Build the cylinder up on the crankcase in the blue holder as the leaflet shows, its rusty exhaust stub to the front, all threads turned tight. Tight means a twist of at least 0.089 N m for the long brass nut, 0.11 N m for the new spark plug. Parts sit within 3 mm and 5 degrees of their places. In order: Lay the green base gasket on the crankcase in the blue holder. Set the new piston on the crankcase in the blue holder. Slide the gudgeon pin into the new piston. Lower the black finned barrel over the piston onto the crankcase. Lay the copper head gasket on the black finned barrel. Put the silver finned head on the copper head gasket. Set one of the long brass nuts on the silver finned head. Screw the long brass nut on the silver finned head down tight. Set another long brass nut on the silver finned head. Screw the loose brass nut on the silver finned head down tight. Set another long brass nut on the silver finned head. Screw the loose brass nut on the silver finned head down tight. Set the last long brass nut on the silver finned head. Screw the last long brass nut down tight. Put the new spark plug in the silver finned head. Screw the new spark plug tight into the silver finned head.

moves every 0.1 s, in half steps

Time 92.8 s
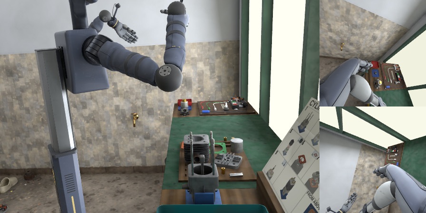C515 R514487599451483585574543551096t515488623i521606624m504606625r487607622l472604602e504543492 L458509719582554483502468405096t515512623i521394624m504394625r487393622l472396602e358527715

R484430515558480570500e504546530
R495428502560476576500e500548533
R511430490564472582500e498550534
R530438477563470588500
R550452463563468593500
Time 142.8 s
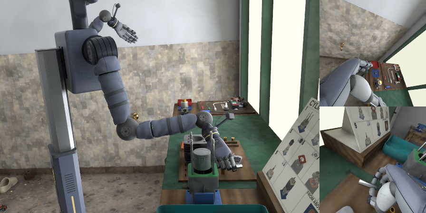C515 R559635499534594503510499400002t517534606i520558608m507543566r490541558l479540553e459599527 L458509719582554483502468405096t515512623i521394624m504394625r487393622l472396602e358527715

R484412491500502500500e499498484
R479402488e499496482
R472400485500502500500m500501499r499501499l500501499e501496483
R466404482501504498500e503496484
R460408477501506498500e502496481
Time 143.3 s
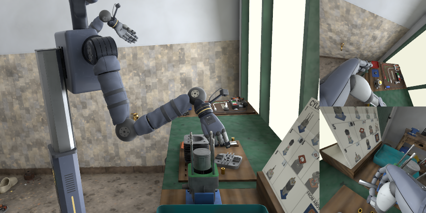C515 R552609496535594502507500400002t517534606i520558608m507544563r490542556l478542551e459598522 L458509719582554483502468405096t515512623i521394624m504394625r487393622l472396602e358527715

R454410475r500501499
R447414471500504500500
R440420468500506500500
R433428463500508500500
R428438461500508500500e487494470
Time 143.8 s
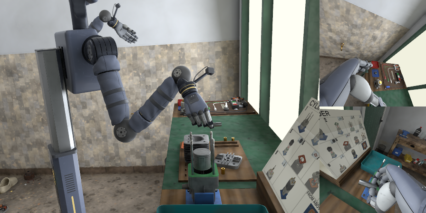C515 R536587487536593500501500400002t517534606i520558608m507544563r490543556l478542551e458597517 L458509719582554483502468405096t515512623i521394624m504394625r487393622l472396602e358527715

R421450457500510500500e474496471
R416464453500510500500e463500479
R412484451501510498500e448506489
R412504451501510498500
R419530452498510499500
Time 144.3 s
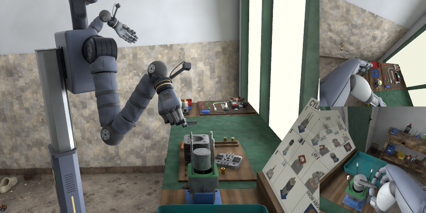C515 R513583474538593498493500400002t517534606i520558608m507544563r490543556l478542551e446598513 L458509719582554483502468405096t515512623i521394624m504394625r487393622l472396602e358527715

R428554456498510499500
R444574464500508500500
R462586472500506500500e419502549
R482584481e440498541
R499574488498502499500e466500531
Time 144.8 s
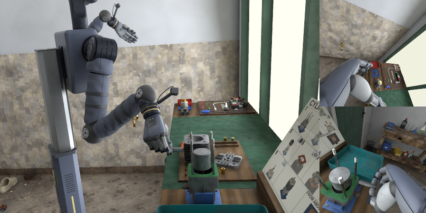C515 R502603466538593496487500401002t517534606i520558608m507544563r490543556l478542551e425599525 L458509719582554483502468405096t515512623i521394624m504394625r487393622l472396602e358527715

R513552495e492502518
R518528499500502500500e506502507
R513510500
hold
R500500500
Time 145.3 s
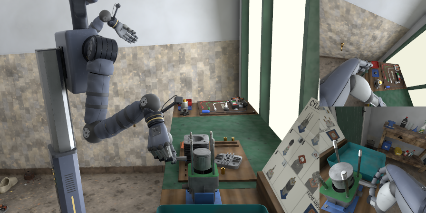C515 R504609466538593495486500401002t517534606i520558608m507544563r490543556l478542551e425600527 L458509719582554483502468405096t515512623i521394624m504394625r487393622l472396602e358527715

hold
R502500501t502508497i500491495m500501500
R512500497500496500500
R522500495500494500500
R526498496
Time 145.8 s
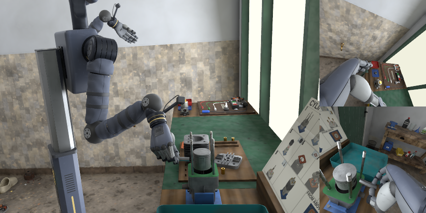C515 R508609465538592496489500401003t518534606i518558608m507545563r490543556l478542551e426600526 L458509719582554483502468405096t515512623i521394624m504394625r487393622l472396602e358527715

R523500497500498500500
R519500498
R513500500
hold
R506498501
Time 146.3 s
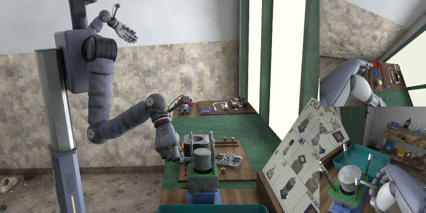C515 R511609465538592496489500401003t518534606i518558608m507545563r490543556l478542551e430600524 L457509719582554483502468405096t515512623i521394624m504394625r487393622l472396602e358527715

hold
hold
R504502500
R502502501
R493502501
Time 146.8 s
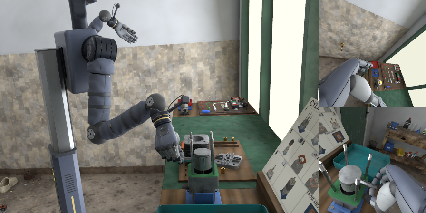C515 R511609465538592496489500401003t518534606i518558608m507545563r490543556l478542551e430600524 L457509719582554483502468405096t515512623i521394624m504394625r487393622l472396602e358527715

R484500501
R478500501
R478500501
R485498500
hold
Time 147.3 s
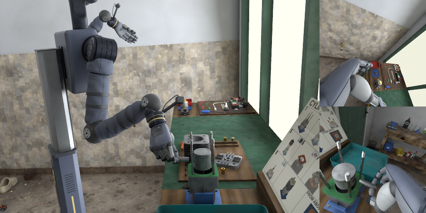C515 R506609465538592496490500401003t518534606i518557608m507545563r490543556l478542551e426600526 L457509719582554483502468405096t515512623i521394624m504394625r487393622l472396602e358527715

hold
hold
hold
R504500502500496500500
R511500501501494503500
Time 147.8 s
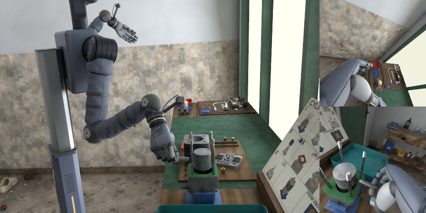C515 R507609465538593497491500400003t518534606i518557608m507545563r490543556l478542551e426600526 L458509719582554483502468405096t515512623i521394624m504394625r487393622l472396602e358527715

R513500500501496503500
R513500500499498502500
hold
R502500501
hold
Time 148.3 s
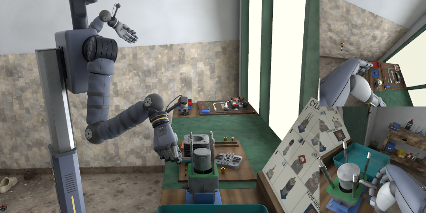C515 R509609465536593497493500400003t518534606i518557608m507545563r490543556l478542551e428600524 L458509719582554483502468405096t515512623i521394624m504394625r487393622l472396602e358527715

hold
R505500498
R510500498
R512500499
R512498499
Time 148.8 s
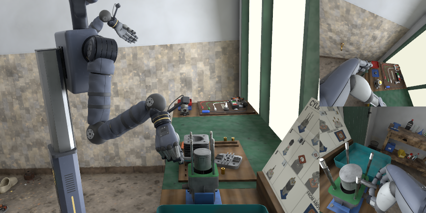C515 R511609465536593497493500400003t518534606i518557608m507545563r490543556l478542551e429600524 L458509719582554483502468405096t515512623i521394624m504394625r487393622l472396602e358527715

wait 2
R500500500
hold
R502500501
R511500501
R519500498e514500489
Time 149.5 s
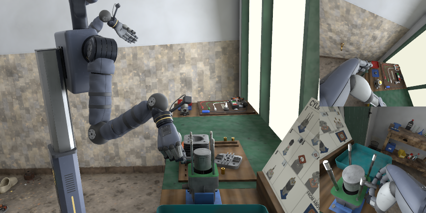C515 R512609465536593497493500400003t518534606i518557608m507545563r490543556l478542551e431600523 L458509719582554483502468405096t515512623i521394624m504394625r487393622l472396602e358527715

R523500497
R519500498
R512500499
hold
hold
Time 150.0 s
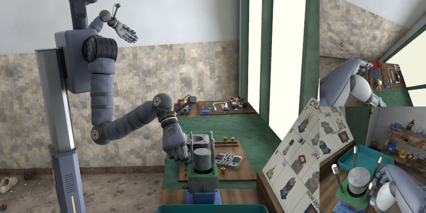C515 R517609464536593497493500400003t518534606i518557608m507545563r490543556l478542551e434600521 L458509719582554483502468405096t515512623i521394624m504394625r487393622l472396602e358527715

hold
Rt500504498i501495498
Rt499500500i500499500
Rt500498500i500501500
Rt501497500i500503499
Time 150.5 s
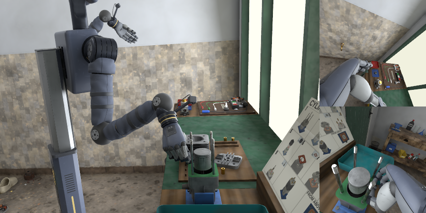C515 R516609464536593497493500400005t518532607i518559608m507545563r490543556l478542551e434600521 L458509719582554483502468405096t515512623i521394624m504394625r487393622l472396602e358527715

Rt501496500i500504499
Rt500494500i499507499m500499503r500499502l500499501
Rt499497500i499506500m500498507r500497503l501497503
Rm500498507r500498506l500499504
R493498501m500500506r500499504l500499503
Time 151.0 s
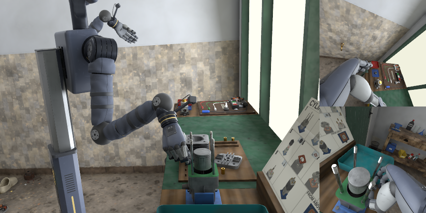C515 R516609464536593497493500400013t518527607i517567607m507543570r490540560l478540554e434600521 L458509719582554483502468405096t515512623i521394624m504394625r487393622l472396602e358527715

R479496502m500500504l500501504
R468496503m500500503r500500502l501499504
R461494504r500500502l501499504
R463494503m500500501r500500502
R471496502r500500502
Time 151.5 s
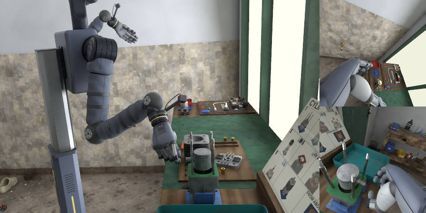C515 R508608465537593497493500400013t517527607i517567607m507543574r490540564l479539559e428600524 L458509719582554483502468405096t515512623i521394624m504394625r487393622l472396602e358527715

R480498500r500500502
Rr500500502
hold
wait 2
Ri500500501
Rt513507502i499509505m499501506r500500501
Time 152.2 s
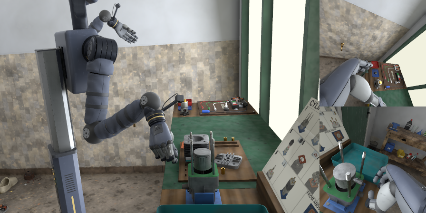C515 R506607465536593497493500400013t518527607i517567608m506543574r490540566l479539560e425600525 L458509719582554483502468405096t515512623i521394624m504394625r487393622l472396602e358527715

Rt535524500i500530511m498510531r500501517l500499504
Rt546542489i504560499m497552551r496527548l497508529
Rt534554475i505559487m498596529r493579545l487543544
Rt507554467i508538483m500593497r493597514l478576524
Rt489538475i507515489r497574483l482569498
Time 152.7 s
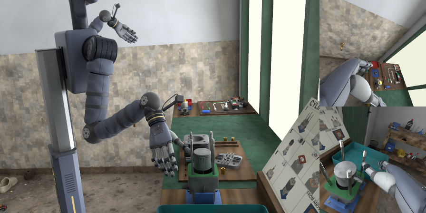C515 R506608467536593498494500400041t573583589i523637603m504641614r483626613l461597603e425600525 L457509719582554483502468405096t515512623i521394624m504394625r487393622l472396602e358527715

Rt489523481i505506495m501516488r500523488l493533488
Rt488512493i498492508m500499500r500503497l499509493 L503496493
R496494476t485497503i491462525m499458518r501475514l500496503
Rt477483506i491431527m500412503r504433510l507465512 L500494487
Rt464472501i495427514m502408465r506410476l516431494
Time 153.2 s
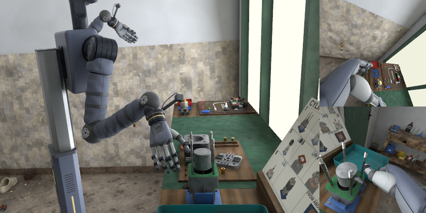C515 R506607466536593496494498400000t555577592i516588628m504578621r486587619l464591603e425599525 L458509719582554483502468405096t515512623i521394624m504394625r487393622l472396602e358527715

Rt458468490i500446500m503444454r506433452l517435468
Rt476474491r503473455l505463460
R502498505t488485494 L498502505
Rt495496497i500496499m500499494r500500492l504499492
R500500500501500498500t499498499i500497499l501500495
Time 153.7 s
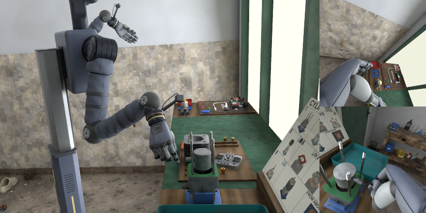C515 R506607466537593497493500400000t523546582i517550625m506544577r490540567l478538563e425600525 L458509719582554483502468405096t515512623i521394624m504394625r487393622l472396602e358527715

R501498498498500495500t498498499m500500496
R503494499493502490500e484498510
R505492502489506482500t498499499e471496511
R509492504487508476500e463494509
R510492502486508478500e465492504
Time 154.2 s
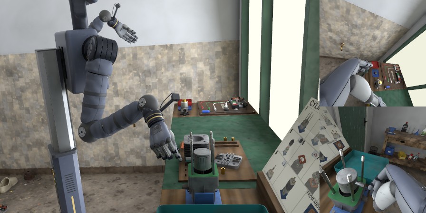C515 R508606465548587489489494401000t521544581i517548624m506544574r490540566l477538560e420599527 L458509719582554483502468405096t515512623i521394624m504394625r487393622l472396602e358527715

R510498502489506482500e471490496
R511502501492504488500e483494490
R512502499496502494500e493496486
R514500498e503496479
R516500499e506496476
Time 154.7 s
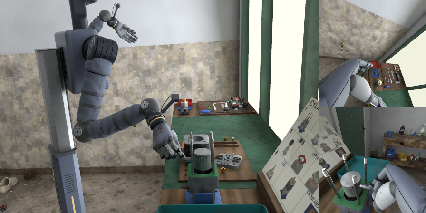C515 R512605465555581482484488402000t521544580i517548624m506544574r490540566l477538560e416597524 L458509719582554483502468405096t515512623i521394624m504394625r487393622l472396602e358527715

R516500499e509496476
R519500498e509496476
R517500497e509496476 Le504506502
R516500499e509496476
R515500500e509496476
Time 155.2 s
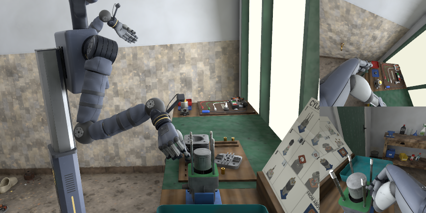C515 R516605465555581482485489402000t521544580i517548624m506544574r490540566l477538560e419596517 L458509719582554483502468405096t515512623i521394624m504394625r487393622l472396602e358527715

R513500500i500499500e508496477
R509500500i500501500e505496485
hold
Ri500501500
hold
R496498500
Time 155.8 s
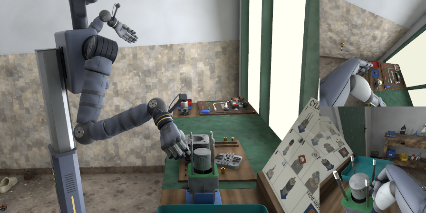C515 R518605465555581482485489402000t521544580i518546624m506544574r490540566l477538560e420596514 L458509719582554483502468405096t515512623i521394624m504394625r487393622l472396602e359527715

R480492500e476490485
R462486502e454476470
R446480504i500502501e434460461
R438478505e425448457
R448482503e438448458
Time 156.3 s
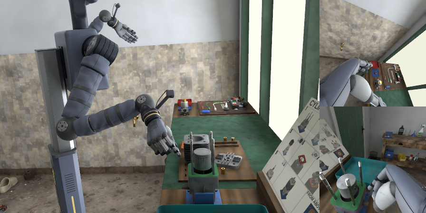C515 R505601466555581482484488402000t521544580i518547624m506544574r490540566l477538560e406588506 L457509719582554483502468405096t515512623i521394624m504394625r487393622l472396602e359527715

R466488502e458458468
R486496502e480476480
R497500501
hold
hold
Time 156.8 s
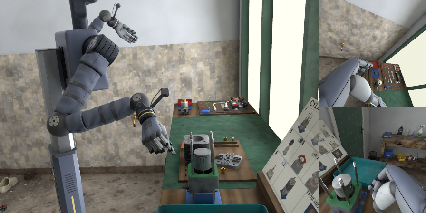C515 R502600466555581482485489402000t521544580i518548625m506544574r490540566l477538560e401582502 L458509719582554483502468405096t515512623i521394624m504394625r487393622l472396602e358527715

hold
Rt500500508i499509502m500500504r500500501
Rt498492529i499528504m499501520r500498513l501499505
Rt496467542i501545503m498522542r498511539l501501526
Rt495449533i503548498m498555544r497547553l497525546
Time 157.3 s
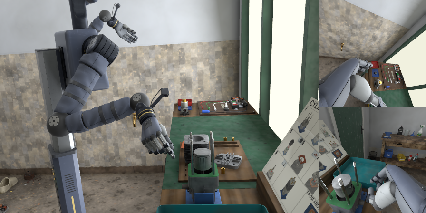C515 R502600466555581482485489402027t518526618i517580629m505554609r489543595l479537578e401582502 L458509719582554483502468405096t515512623i521394624m504394625r487393622l472396602e358527715

Rt496455514i504533496m499553528r497564539l492555539
Rt498473499i503517496m500537508r500547515l494560515
Rm500517500r501525499l498536498
Rr500511498l501514495
Rm500504499l501508496
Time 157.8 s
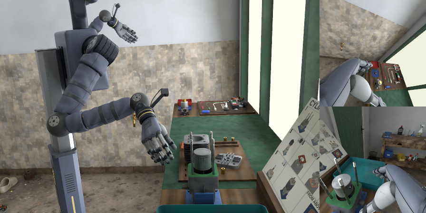C515 R502600466555581482485489402096t515488623i521605624m504606626r487606622l472599605e401582502 L458509719582554483502468405096t515512623i521394624m504394625r487393622l472396602e358527715

Ri500501500
R500498500t500506502i500498501m500498500r500497500l500497501
R507484503499502502500t500516501i500489501m500489500r500488500l500490505e515496476
R521466507498502505500i500488501m500488500r500488500l500490505e541498459
R538446517497502512500t500510500i500489500m500489500r500488500l500488503e581508451
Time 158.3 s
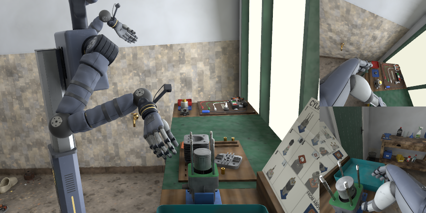C515 R505595467553583480484487402076t515503624i521593626m504595625r487595622l472592608e404581497 L457509719582554483502468405096t515512623i521394624m504394625r487393622l472396602e359527715

R554430531494504517500t500510500i500490500m500488500r500488500l500489501e624514444
R552436535494502517500t500507500i500489500m500488500r500488500l500494500
R541454530496498514500i500490500m500489500r500494500l500497500
R533464528497496512500t500504500i500497500m500495500r500495500l500499500
R531466527498496510500i500497500m500497500e583532531
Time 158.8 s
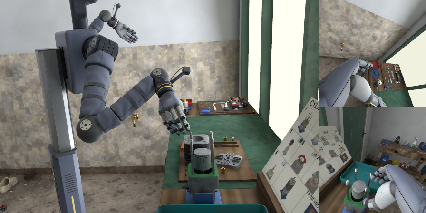C515 R517581475542588477486481403054t515512625i521581626m504581625r487582622l473582609e432583487 L458509719582554483502468405096t515512623i521394624m504394625r487393622l472396602e359527715

R538466537497488512500t500502500m500499500r500497500e591558581
R551464552493476515500t500499500i500499500r500499500e595552590
R555466558490468513500t500503500i500498500m500498500e580530570
R550474558489466510500t500501500i500500499m500499500e557518553
R541482554490464508500e540514547
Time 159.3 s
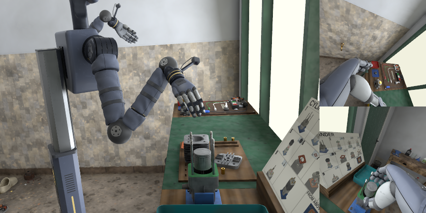C515 R529573490536591480513473404050t515514625i521579625m504579625r487580622l472582609e454594505 L458509719582555483502468405096t515512623i521394624m504394625r487393622l472396602e358527715

R537486550490464507500i500501500e526514549
R534492551491464505500e515516553
R534496551492464503500e506514545
R532502550495464502500
R529506548497462503500
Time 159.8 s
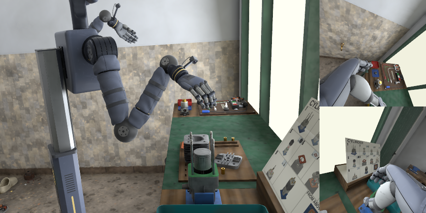C515 R539571504538591486545468417050t515514625i521579625m504579625r487580622l472582609e459597516 L458509719582554483502468405096t515512623i521394624m504394625r487393622l472396602e358527715

R524510544498462504500
R521512540499464506500
R519518541501464507500
R518522543504464511500
R517524541506464511500
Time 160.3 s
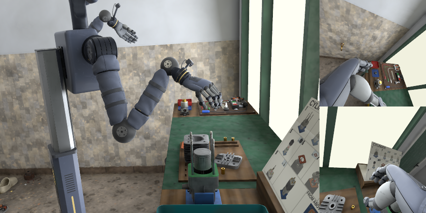C515 R544576516534594499573473437050t515514625i521579625m504579625r487580622l472582609e457597515 L458509719582554483502468405096t515512623i521394624m504394625r487393622l472396602e358527715

R514526537507466514500e504496486
R510532535506468516500e503490473
R508534535507468519500e505490474
R507538534507470519500
R507542534508470521500
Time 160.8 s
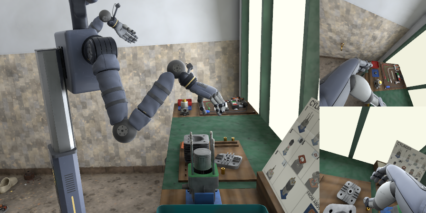C515 R546586526516598513592490461050t515514625i521579625m504579625r487580622l472582609e459595510 L458509719582554483502468405096t515512623i521394624m504394625r487393622l472396602e358527715

R502548534507470523500
R500552533507472523500
R497560531506474525500
R492566532504474526500
R489570530503478523500
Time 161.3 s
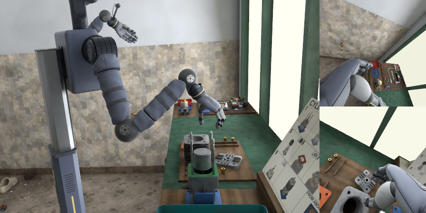C515 R544602535488598519598514486050t515514625i521579625m504579625r487580622l472582609e461594510 L458509719582554483502468405096t515512623i521394624m504394625r487393622l472396602e358527715

R485570528503482521500
R484560521502488514500
R488542512501496507500
R493522506501500503500
hold
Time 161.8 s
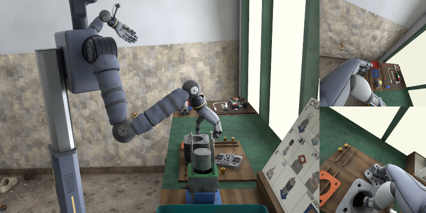C515 R541614540478596519597524493050t515514625i521579625m504579625r487580622l472582609e458595512 L458509719582554483502468405096t515512623i521394624m504394625r487393622l472396602e358527715

hold
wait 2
R501512498
R501526498
R500530500
R500528500
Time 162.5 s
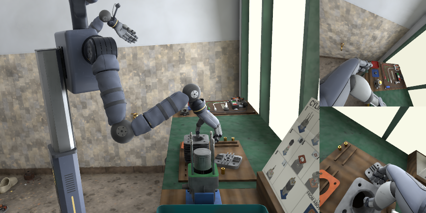C515 R541618539478596519597524493050t515514625i521579625m504579625r487580622l472582609e456596512 L458509719582554483502468405096t515512623i521394624m504394625r487393622l472396602e358527715

R500522500
R500516500
hold
hold
hold
Rt500505500i500495500m500495500r500495500l500495500
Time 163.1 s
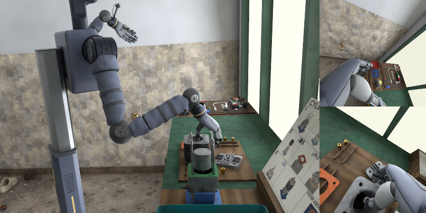C515 R541621539478596519597524493050t515514625i521579625m504579625r487580622l472582609e455596512 L458509719582554483502468405096t515512623i521394624m504394625r487393622l472396602e358527715

hold
Rt500505500i500495500m500495500r500495500l500495500
Rt500504500i500495500m500495500r500495500l500495500
Rt500504500i500495500m500495500r500495500l500495500
Rt500504500i500495500m500495500r500495500l500495500
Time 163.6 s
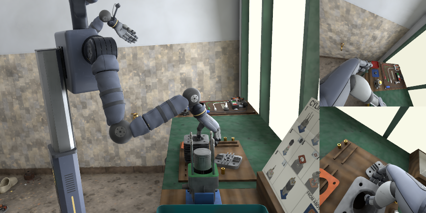C515 R541621539478596519597524493035t515521625i521571626m504571625r487572622l472573609e455596512 L458509719582554483502468405096t515512623i521394624m504394625r487393622l472396602e358527715

Rt500505500i500494500m500495500r500495500l500495500
Rt500505500i500494500m500495500r500495500l500495500
Rt500505500i500494500m500495500r500495500l500495500
Rt500505500i500499500m500499500r500495500l500495500
Rt500503500r500495500l500495500
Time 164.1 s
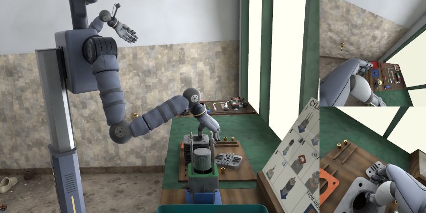C515 R541621539478596519597524493024t515526625i521565626m504565626r487564622l472565609e455596512 L458509719582554483502468405096t515512623i521394624m504394625r487393622l472396602e358527715

R498500499t501517495i500490497m500495498r500494500l500495500
Rt503533486i499480493m500490496r501495498
Rt505544477i499475489m500486494r501492497
Ri499476490
Ri499475490r500494498l500499500
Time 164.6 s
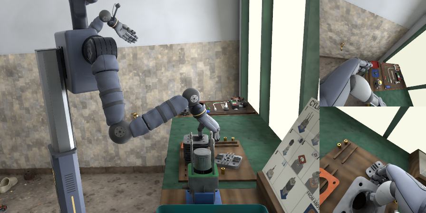C515 R541621539478596519597523493019t516529624i521563625m503563625r488562622l472560609e455596512 L458509719582554483502468405096t515512623i521394624m504394625r487393622l472396602e358527715

R502492501
R502476501r501494498
R503458497i502474489r501494498
R504446495
R507432479501506503500
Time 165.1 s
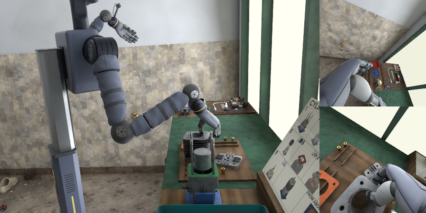C515 R541617539479596519597523493019t516530624i515564625m503563625r488560621l472560609e457596511 L458509719582555483502468405096t515512623i521394624m504394625r487393622l472396602e358527715

R512428455501518503500i505473489r500497499
R512424435501528503500
R507422426500532504500
R502416424500534504500t503543477i505472488
R495414425502536505500e533472460
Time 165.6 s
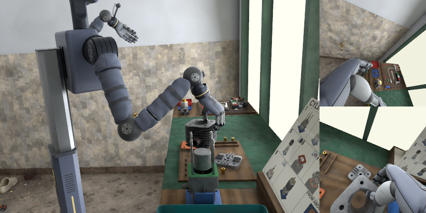C515 R544597522484596524592523469019t516530624i515564625m503563625r487559621l472560609e465592507 L458509719582555483502468405096t515512623i521394624m504394625r487393622l472396602e358527715

R489414427502536505500e528456434
R487414428500536504500e520444417
R487414428500536504500e514436412
R486416425503536503500e505424408
R485420427503536503500t502543477i504472488m502488496e493412404
